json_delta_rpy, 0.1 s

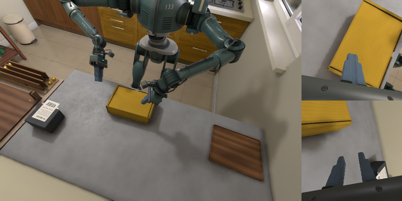R 486 -207 143, 77 26 -59, 62 -5 78, 28. L 547 82 157, 15 -48 -86, -96 -29 -1, 0. Base. Camera 930 189 762, -55 -11 -83, -30 95 8

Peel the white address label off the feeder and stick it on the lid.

{"right": {"position": {"x": 13.2, "y": -18.5, "z": -0.3}, "rotation": {"roll": -0.8, "pitch": -1.7, "yaw": -1.2}}}
